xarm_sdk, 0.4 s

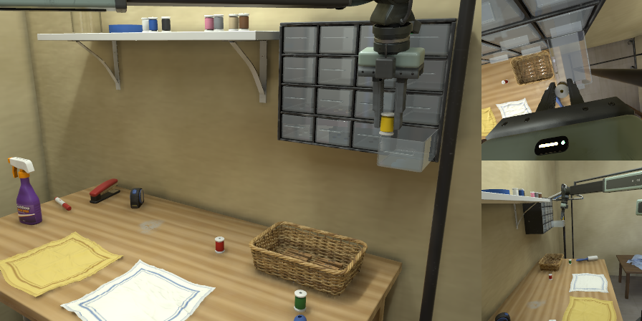R 136 -892 1200, 14 -13 -98, -70 -71 0, 27. Camera -641 -434 1363, 94 -19 -27, -20 -98 0
arm.set_servo_cartesian([136.3, -892.1, 1200.3, -179.8, -11.1, -44.5])
arm.set_gripper_position(206)

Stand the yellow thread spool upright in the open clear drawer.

arm.set_servo_cartesian([126.5, -924.0, 1201.2, -180.1, -11.3, -44.5])
arm.set_gripper_position(161)
